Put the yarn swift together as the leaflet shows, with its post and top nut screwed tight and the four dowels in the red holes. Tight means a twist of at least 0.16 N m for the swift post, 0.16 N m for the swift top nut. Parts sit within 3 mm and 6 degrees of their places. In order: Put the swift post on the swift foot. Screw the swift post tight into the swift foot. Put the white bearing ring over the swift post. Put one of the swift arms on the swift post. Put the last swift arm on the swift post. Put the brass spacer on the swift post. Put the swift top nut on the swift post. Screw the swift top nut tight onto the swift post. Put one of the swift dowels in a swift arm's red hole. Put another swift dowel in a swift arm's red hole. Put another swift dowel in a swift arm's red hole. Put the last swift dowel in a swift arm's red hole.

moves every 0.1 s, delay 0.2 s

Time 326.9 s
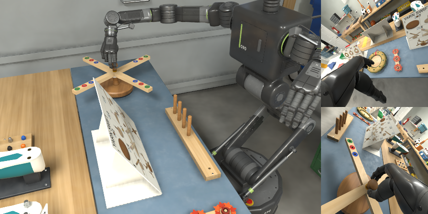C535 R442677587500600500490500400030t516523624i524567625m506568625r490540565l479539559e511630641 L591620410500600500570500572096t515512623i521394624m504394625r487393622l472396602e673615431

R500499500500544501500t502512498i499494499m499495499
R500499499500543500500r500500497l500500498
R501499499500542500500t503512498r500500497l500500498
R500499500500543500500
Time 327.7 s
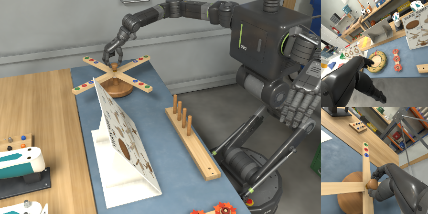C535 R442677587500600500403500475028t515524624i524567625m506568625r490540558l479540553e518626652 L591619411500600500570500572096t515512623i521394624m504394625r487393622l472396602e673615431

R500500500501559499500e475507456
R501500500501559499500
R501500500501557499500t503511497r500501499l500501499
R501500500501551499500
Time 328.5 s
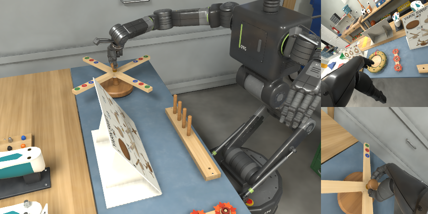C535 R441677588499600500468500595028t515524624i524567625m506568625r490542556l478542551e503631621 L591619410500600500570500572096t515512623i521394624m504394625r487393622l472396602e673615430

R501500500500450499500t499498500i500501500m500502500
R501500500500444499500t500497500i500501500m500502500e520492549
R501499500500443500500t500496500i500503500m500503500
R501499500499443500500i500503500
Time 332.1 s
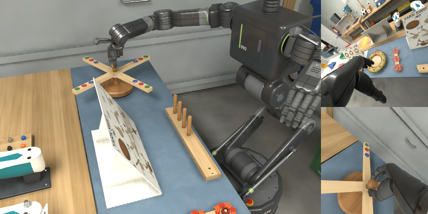C535 R441677588500600499470501595028t515524624i524567625m506568625r490542556l478542551e503632621 L591620410500600500570500572096t515512623i521394624m504394625r487393622l472396602e673615430

hold
R501499500500487500500t501507499i499496500m500496499
R500499499500471500500t500501500i500499500m500499500
R500499499500456500500t499499500i500501500m500501500
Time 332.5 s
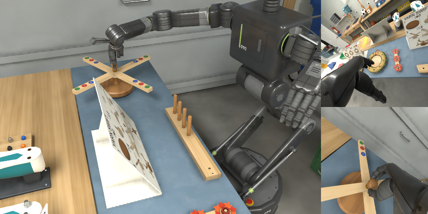C535 R441677588500600500477500597028t516524624i525567625m506568625r490542556l478542551e503631619 L591619410500600500570500572096t515512623i521394624m504394625r487393622l472396602e673615431

R501500500500448500500t499498500m500502500
R502500500500443500500t499497500i500502500m500501500e521491550
R501499500499443500500t500497500i500502500m500502500
R501498500499443500500t500497500i500503500m500503500
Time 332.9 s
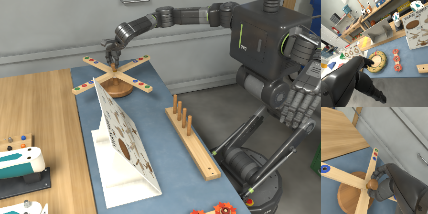C535 R441677587500600501429500571032t516523625i525569626m506571626r490542556l478542551e507630633 L591620410500600500570500572096t515512623i521394624m504394625r487393622l472396602e673615431

R501499501499444500500m500502499
R500499502499448500500
R499498502499453500500r500500503l500498503
R499499501499457500500i499501500r500499503l500499503
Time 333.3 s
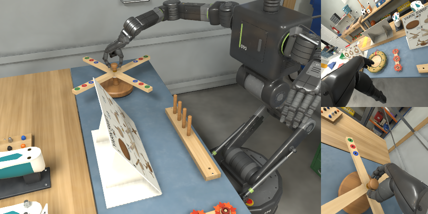C535 R442677587501600501400501497038t516520625i525572626m506574625r490542556l478542551e516627649 L591619411500600500570500572096t515512623i521394624m504394625r487393622l472396602e674615431

R499499501499458500500r500498507l501498506
R499499501499459500500t499501500i499498500r500498506l501498507
R499500501499458500500t499506500i500494500m500496501r500499506e491503488
R499500501499456500500i500494500
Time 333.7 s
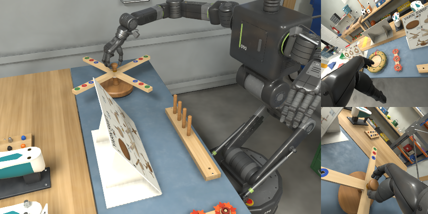C535 R442677587500600501423501437039t516520625i524573626m506574625r490541560l478540554e519627653 L591619411500600500570500572096t515512623i521394624m504394625r487393622l472396602e674615431

R499499500499456500500t500505500i500494500m500495500
R500499499500460500500t500500499i500498500m500494500
R500499499500467500500m500494499
R501499499500492500500t500504499i500496499m500500499
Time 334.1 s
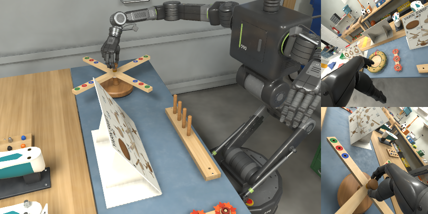C535 R442677588500600500473500404031t515523625i524568626m506570626r490540566l479539560e514629646 L591619411500600500570500572096t515512623i521394624m504394625r487393622l472396602e674615431

R501500500500519500500t500511499i499494499m500499499r500501499l500500499
R501499502501537500500t500514498r500500497l501500497e519493533
R501499501500544500500t502512498i499495499m500498499
R500499500500544501500i499494498m500497499r500500497l501501497
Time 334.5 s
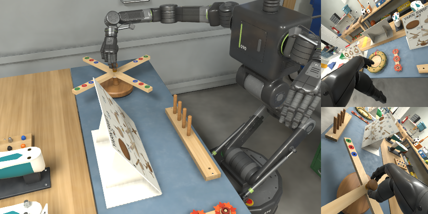C535 R442677587500600500487500401030t514522624i524566626m506568625r490540566l479539560e512630642 L591620410500600500570500572096t515512623i521394624m504394625r487393622l472396602e673615431

R500500499500543501500t503511498i499493498m500495499r500500497l501500497
R500499499500542500500t503512497i499492497m500494498r500500497l500500498
R501500499499542499500t504513497i499491498r500500497l500500498
R500500499499543500500r500501497l500500498
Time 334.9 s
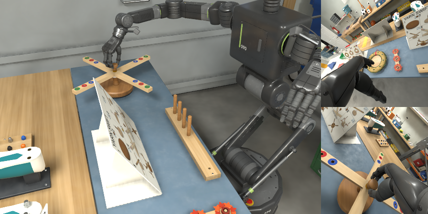C535 R442677587500600501432500427029t514524624i524567626m506568625r490540562l479539556e519626653 L591619411500600500570500572096t515512623i521394624m504394625r487393622l472396602e674615431

R500499499500545500500l500501498
R501500499500550500500r500501498l500501498
R500500500500556499500
R500500500501558499500
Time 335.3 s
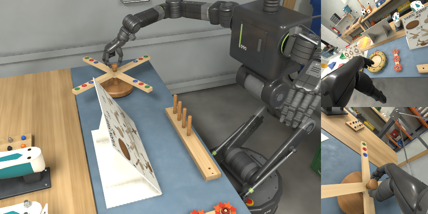C535 R442677588500600500402500480028t514524624i525567626m506568625r491541558l479539553e518626652 L591619411500600500570500572096t515512623i521394624m504394625r487393622l472396602e673615431

R500500500501558499500r499501499l500501499e474506453
R500500500501559499500
R501500500501557499500
R501500500501549499500t504513497r500502499
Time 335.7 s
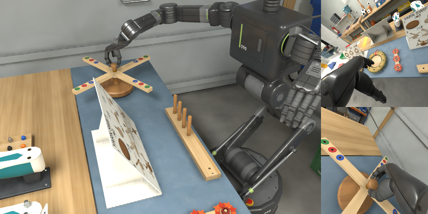C535 R441677588499600499417500556028t515524624i525567626m506568625r490541557l479541552e509630638 L591619411500600500570500572096t515512623i521394624m504394625r487393622l472396602e673615431

R501500500501534499500t503509498i498494498m500496499r500501500
R502500500500505499500t501503500i500498500m500499500
R501500500500479499500t500499500i500501500m500501500r500499500e504495518
R501500500500458499500t500498500i500501500m500501500r500499500
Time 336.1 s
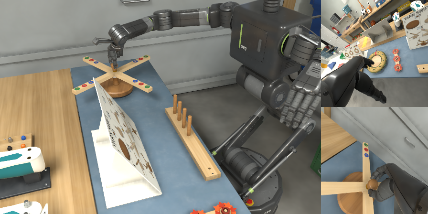C535 R441677588499600500470499595028t515524624i524566626m506568625r490543556l478541551e503632621 L591620410500600500570500572096t515512623i521394624m504394625r487393622l472396602e673615430

R502500500500447499500t499498500i500502500m500502500
R502500500500443499500t499498500i500502500m500502500
R502499500500443499500t500497500i500504500m500504500
R501498500499442500500t500498500e524489542
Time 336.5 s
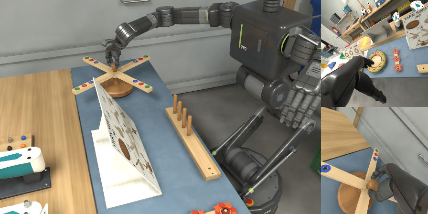C535 R441677587500600500428499569033t515522624i524569626m506571626r490542556l478541551e507630634 L591620410500600500570500572096t515512623i521394624m504394625r487393622l472396602e673615431

R501498501499444500500i500504500m500501500r500499502l500499501
R500498501499448500500l501497503
R500500501499454500500i499501499r500499506l501499505
R499499501499456500500r500499504l500499504e505495507
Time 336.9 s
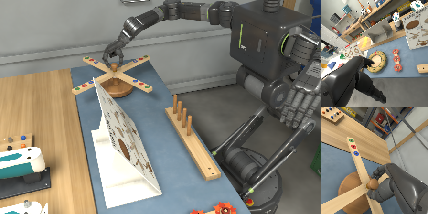C535 R442677587500600501400500494039t515520624i525573626m506574626r490541557l478541551e516627650 L591619410500600500570500572096t515512623i521394624m504394625r487393622l472396602e673615430

R498499501499458500500l500500502
R498498501499459500500t500502500i500499500m501499500r500500505l500500504
R499499500499458500500t500505500i500496500m501495500
R500499501499456500500t500505500m500495500
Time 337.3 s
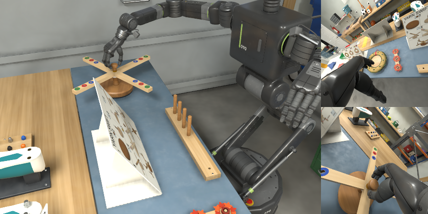C535 R442677587500600501424501436039t515520624i524574625m506574626r490540562l478539556e519625653 L591619411500600500570500572096t515512623i521394624m504394625r487393622l472396602e673615430

R500500500499457500500t500505500i500495500m500494500
R500500499500460500500t500499500i500496500m500497500
R500500499500469500500i500496500m500500499
R500499500500496500500i500495500
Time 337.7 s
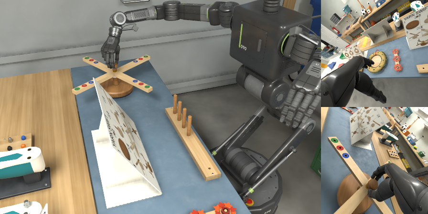C535 R442677588500600500474500403031t515523625i524570625m506569626r490540566l478539560e514629646 L591619411500600500570500572096t515512623i521394624m504394625r487393622l472396602e673615430

R500499500501523500500i500495500
R501499501501538500500t500507499i500499500m500497500r500500499e520492533
R501499501500542500500t501512498i499498499m500495499r500500497l501500498
R500499501500542501500t502515497i499496498m500493498
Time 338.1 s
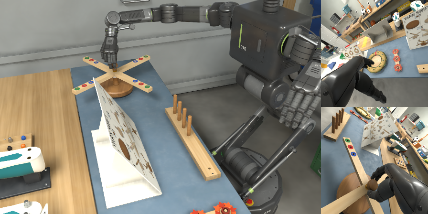C535 R441677587500600500484500401032t515520625i524566626m506569625r490540566l478539560e512629643 L591620410500600500570500572096t515512623i521394624m504394625r487393622l472396602e673615430

R500499500500542500500t502512498i499494498r500500497l501500497
R500499500499541500500i499493498r500500497
R500499500499542500500r500500497l501500497
R501499500500544500500r500500497e497505496
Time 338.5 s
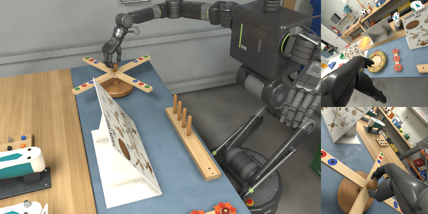C535 R442677587500600501431501427029t514524624i524567625m507568625r490540563l479539557e518626653 L591619411500600500570500572096t515512623i521394624m504394625r487393622l472396602e673615431

R500499500500546500500
R500500501500551500500t503510497m499491497r500501497l500500498
R500500502501557500500
R500500502501555500500
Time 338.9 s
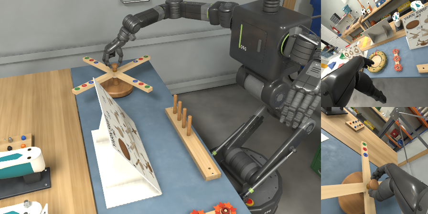C535 R442677587500600500402500480028t514525624i524565625m507569625r490540560l480539554e518627652 L591620410500600500570500572096t515512623i521394624m504394625r487393622l472396602e673616430

R501501502501546499500t502509499r499501498l500501499
R501501503501529499500
R502501503501513499500
Rt501509498i499496499r500501499l500501499
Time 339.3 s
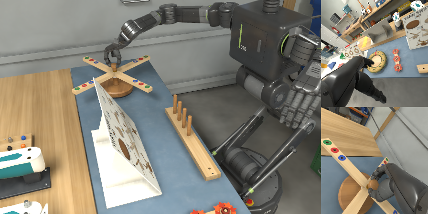C535 R441677587499600500414500551027t516525624i524565625m506570625r490541558l479540553e510631639 L591620410500600500570500572096t515512623i521394624m504394625r487393622l472396602e673616430

R503501502
hold
Rt501506499i499497499m500494498r500501500
Rt500501500i500499500m500498500r499500500
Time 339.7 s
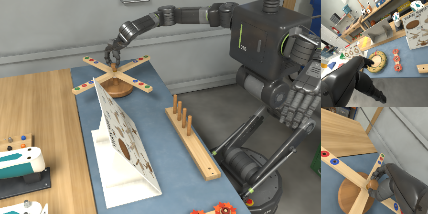C535 R441677587499600500420499560027t516525624i524565625m506569625r490542556l478541551e509631636 L591620410500600500570500572096t515512623i521394624m504394625r487393622l472396602e673616430

Rt500499500i500501500m500501500r500499500
Rt500498500i500501500m500501500
Rt500498500i500502500m500502500
Rt500497500m500502500
Rt500496500i499502500m500503500
Rt500498500i499502500
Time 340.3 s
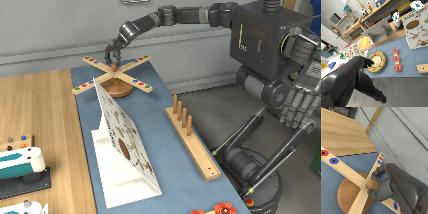C535 R441677587499600501420499561032t516523624i525568625m506571626r490541556l478541551e509631636 L591620410500600500570500572096t515512623i521394624m504394625r487393622l472396602e673616430

Rt500499500i499502499
hold
Ri500499500
Ri500501501r500500501l500499501
Rt499504500i500499501m500495500r500499510l501498508
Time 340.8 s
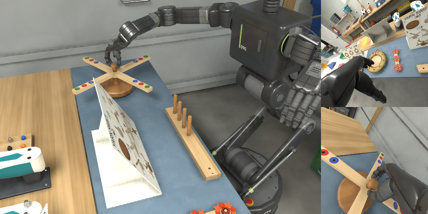C535 R442678587500600501420500560038t516520624i524571625m507574626r490541556l478541551e509631636 L591619410500600500570500572096t515512623i521394624m504394625r487393622l472396602e673616430

Rt499505500i500496500m500494499
Rt499505500i500494500m500494500
Rt500504500i500497500m500499500l500500502
Rt501508498i499496499m500495498
Rt502521494i498490497m499489496r500500497l500500498
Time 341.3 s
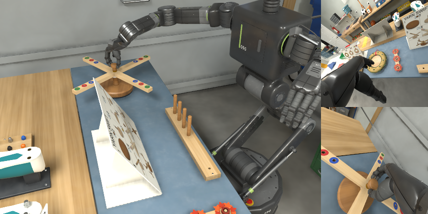C535 R441678587500600501420500560031t515524624i524569626m507570626r490540566l479539559e509631636 L591619410500600500570500572096t515512623i521394624m504394625r487393622l472396602e673616430

Rt503529490i498485495m499485494
Rt502523492i498488496m499487495r500500497l501500497
R500499501500501500500t502524492i498487496m500487495r500500497l501501497
R500499501500506500500t502523493r500500497
R500499501500510500500r500500497l500500498
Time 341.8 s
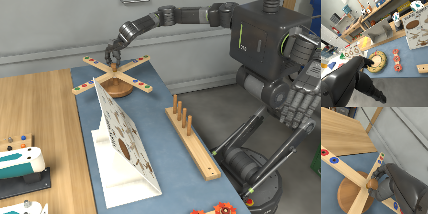C535 R441678587500600501420500560027t515526624i524568625m506569625r490540563l479539557e509631636 L591619410500600500570500572096t515512623i521394624m504394625r487393622l472396602e673616430

R500499501500512500500t503525492m500486495r500500497l500500498
R501499501500512500500t504528490i498485496m499485494l500500498
R501499501500513500500t506531488i498484495m499483493r500501498l500501498
R501499501500513500500t508533487i497483495m499482493r500501498l500501498
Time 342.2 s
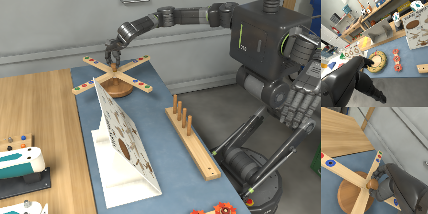C535 R441678587500600500428500569027t513526624i524567625m507569625r490540559l479540554e507632633 L591620410500600500570500572096t515512623i521394624m504394625r487393622l472396602e673616430

R501499502500513500500
R501499502500512500500t509533487r499501499l500501499e496498490
R501499502500513500500t510533487
R501499502500513500500
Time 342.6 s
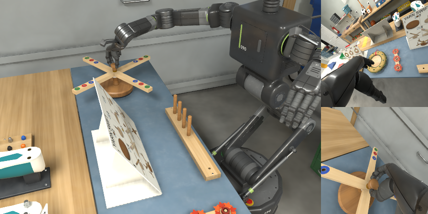C535 R441678587500600500441500580026t511526624i525566625m506569625r490541557l479541552e506633629 L591620410500600500570500572096t515512623i521394624m504394625r487393622l472396602e673616430

R502499502500513500500r500502499
R502499502500513500500
R502499502500513499500t512534487
R502499502500513499500
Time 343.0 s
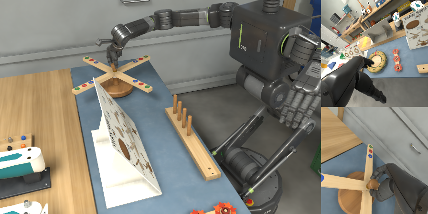C535 R441677587500600500455500589026t511526624i525566625m507569625r490542556l478542551e504632625 L591620410500600500570500572096t515512623i521394624m504394625r487393622l472396602e673616430

R502499502500513500500
R502499502500512500500t513534486i496484494
R502499502500508500500
Rt516534486m499481492
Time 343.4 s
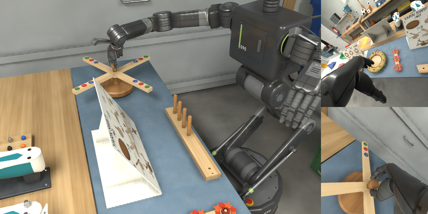C535 R441677587500600500471500596026t510527624i525565625m507570625r490543556l478542551e503633620 L591620410500600500570500572096t515512623i521394624m504394625r487393622l472396602e673616430

hold
Rt518534486
Rt516532488i497485495m498483493
R501500501t507515496i498493498m499492497
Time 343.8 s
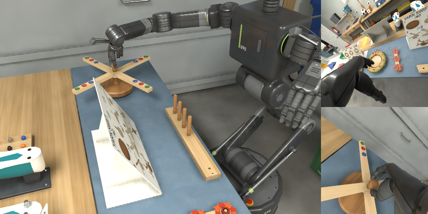C535 R441677588500600500477500597026t510526624i525566625m508569625r490543556l478542551e503633619 L591620410500600500570500572096t515512623i521394624m504394625r487393622l472396602e673616431

Rt498500500i500499500m501501501
Rt498499500i499500500m501502501
Rt499499500i500501500m501503501
Rt500499500i500502500m500503500
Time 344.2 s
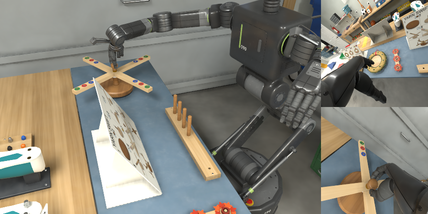C535 R441677588500600500477500597028t511525624i525567625m507569625r490543556l478542551e503633619 L591620410500600500570500572096t515512623i521394624m504394625r487393622l472396602e673616430

Rt500497499i500503499m500504499
Rt503492500i499508500m499506500r500498504l501498502
Rt504494500i499507500m499504500r500499503l501498506
Rt504497500i499503500m499501500r500498506l500499504
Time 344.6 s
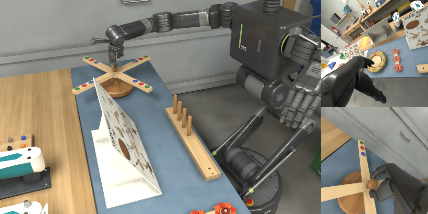C535 R441678588500600500478500597033t509523624i525570625m508573625r490543556l478542551e503633618 L591620410500600500570500572096t515512623i521394624m504394625r487393622l472396602e673616430

Rt503500500i499500500r500500504l500499503
Rr500500504l500500502
Rm500499500r500500502
Rt500501500r500500502l500500502
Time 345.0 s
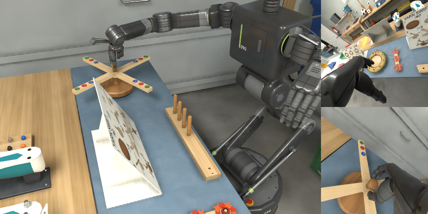C535 R441678588500600500478500597043t514517624i524575625m507576625r490541562l478540556e503633618 L591620410500600500570500572096t515512623i521394624m504394625r487393622l472396602e673616430

Rr500500502
Rl500500502
R500495501r500499501l501500501e499494500
R500483501r500499501e497482501
R504470498500498500500m500499500e497469505
R515464489500493500500t501505500i500498500m500497499r500500499l500500499e498464508
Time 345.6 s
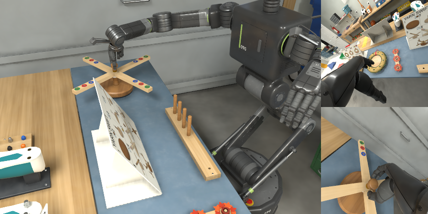C535 R441677588500600500478500597042t515518624i524575625m507575625r490541565l478539559e503633618 L591619410500600500570500572096t515512623i521394624m504394625r487393622l472396602e673615430

R526469481500488500500t500500501i500501500m500499500r499500500l500500501e501467511
R536483474500484500500t501508499i500496499m500496499r500500499l500500499e502474510
R540497471500481499500t500499500i500500501m500501500r500500501l500500501e503478509
R542503469500480499500t500499500i500499500m500501500e502479504
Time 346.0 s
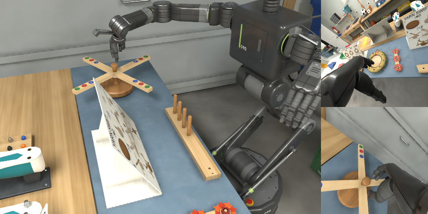C535 R447665583499600500469500595038t515520624i524574625m507573625r490540565l479539559e502619622 L591619410500600500570500572096t515512623i521394624m504394625r487393622l472396602e673615431

R542503468500480499500t500498501i500501501m500501501e501476497
R542503467499480499500t500505500i500498500m500498500r500500499l500500499e501473493
R542503468499480499500t500501500m500498500r500500499l501500500e500476488
R542503469500480499500r500499500e499485486
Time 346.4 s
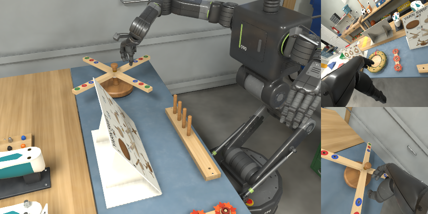C535 R464665570499600501444499583038t515521624i524574625m507574625r490540566l479539560e503610623 L591620410500600500570500572096t515512623i521394624m504394625r487393622l472396602e673615430

R542503469500480499500t500499500i500499500m500499500r500500501e498492484
R541502469499480499500i500499500
R541503469499481499500m499500500
R542504469500480500500t500507499i500496499m500497499r500500499l500500499
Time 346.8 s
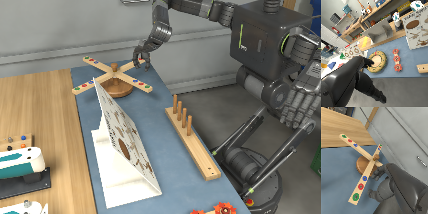C535 R481666557499600501423499563035t515522624i524572626m507572625r490540566l479539560e503603618 L591619410500600500570500572096t515512623i521394624m504394625r487393622l472396602e673615431

R541503469500480500500t500502500i500498500m500498500e497498472
R541503469500480499500t500507499i500496500m500497500e499496468
R542504469500480499500t500498501i500501501m500501501e500497465
R541507469499480499500t500498501i500501500m500500501r500500501l500500501
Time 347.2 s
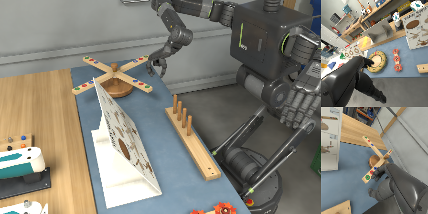C535 R498668544499600501408499539028t515526624i524569625m506569624r490540566l479539559e501602607 L591620410500600500570500572096t515512623i521394624m504394625r487393622l472396602e674615431

R536512473499483500500t500498501i500501500
R524518483499489500500m500499500
R512521493500494499500i500499500
R504514499500498499500
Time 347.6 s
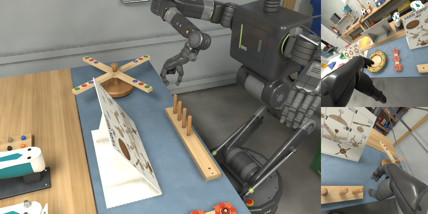C535 R515671531499600500401499512029t515525625i524569626m506569626r490540566l479539560e501603593 L591620410500600500570500572096t515512623i521394624m504394625r487393622l472396602e673615430

R500505501
hold
hold
R499511501
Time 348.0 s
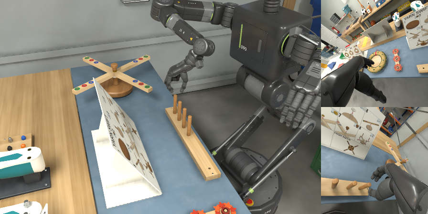C535 R518677529500600500400500507028t515525625i524568626m506569625r490540566l479539560e501607589 L591620410500600500570500572096t515512623i521394624m504394625r487393622l472396602e673615430

R498524501499500500500e500512495
R498532502
R497531502
R498527502
